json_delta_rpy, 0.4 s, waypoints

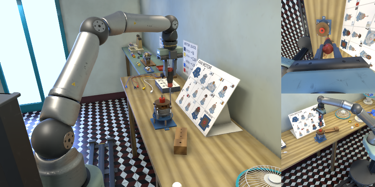R 599 -264 281, 0 0 -100, 52 -85 0, 31. Base. Camera -439 -409 610, 89 25 -38, 25 -97 -7

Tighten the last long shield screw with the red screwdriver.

{"arm": {"position": {"x": -2.4, "y": 1.4, "z": 2.0}, "rotation": {"roll": 0.0, "pitch": 0.0, "yaw": 51.0}, "grip": 0.19}, "base": {"forward": 0.1, "left": 0.0, "turn_left": 0.0}}
